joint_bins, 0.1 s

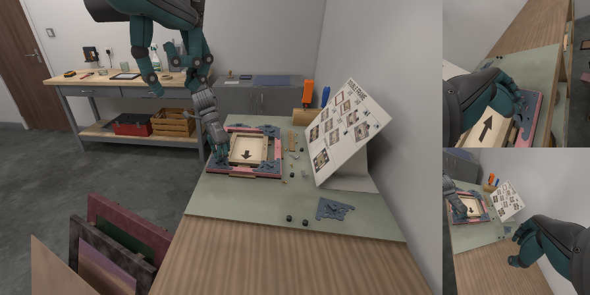R joints 94 105 -98 122 113 -58 -46, 381 -401 1299, 0 0 -100, 57 82 0, 34, tips 15 22 124, 24 71 125, 6 71 125, -10 40 66. L joints -22 13 -47 99 -26 -41 30, 231 -25 901, 0 0 -100, -86 51 0, 11, tips 16 -35 122, 23 -61 124, 6 -62 123, -10 -40 64. Torso joints 650. Base. Camera 598 -671 1392, -41 75 -52, 89 45 -5

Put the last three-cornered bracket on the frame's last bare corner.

128 128 128 128 128 128 128 91 128 128 128 128 128 128 128 128 128 128 128 128 128 135 129 142 136 120 122 67 128 128 128 128 128 128 128 128 128 128 128 128 128 128 128 128
